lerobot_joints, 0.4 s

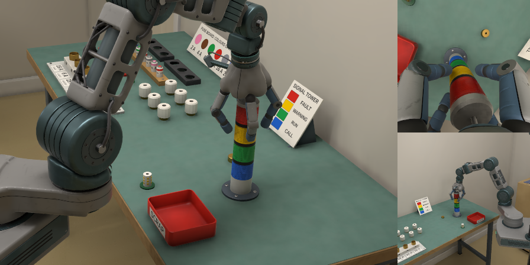R joints 66 -48 23 94 -3 53 37, 560 -282 180, 17 -3 -99, 59 -80 12, 64, tips 0 -41 158, 41 0 157, 0 41 158, -41 0 157. Torso joints 597. Base. Camera -675 -787 852, 79 40 -47, 47 -88 5
{"j1.pos": 66.1, "j2.pos": -48.0, "j3.pos": 23.1, "j4.pos": 93.9, "j5.pos": -2.7, "j6.pos": 53.3, "j7.pos": 37.4, "grip.pos": 40, "thumb_x.pos": 0.0, "thumb_y.pos": -41.3, "thumb_z.pos": 157.6, "index_x.pos": 41.3, "index_y.pos": 0.0, "index_z.pos": 157.1, "middle_x.pos": 0.0, "middle_y.pos": 41.4, "middle_z.pos": 157.7, "ring_x.pos": -41.2, "ring_y.pos": 0.0, "ring_z.pos": 157.4, "t1.pos": 596.6, "forward.pos": 0.0, "left.pos": 0.0, "turn_left.pos": 0.0}

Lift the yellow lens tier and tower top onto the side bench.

{"j1.pos": 66.1, "j2.pos": -48.0, "j3.pos": 23.2, "j4.pos": 93.9, "j5.pos": -2.7, "j6.pos": 53.1, "j7.pos": 37.4, "grip.pos": 33, "thumb_x.pos": 0.0, "thumb_y.pos": -36.3, "thumb_z.pos": 157.6, "index_x.pos": 37.3, "index_y.pos": 0.0, "index_z.pos": 157.1, "middle_x.pos": 0.0, "middle_y.pos": 35.5, "middle_z.pos": 157.7, "ring_x.pos": -36.2, "ring_y.pos": 0.0, "ring_z.pos": 157.4, "t1.pos": 596.6, "forward.pos": -0.1, "left.pos": 0.0, "turn_left.pos": 0.0}
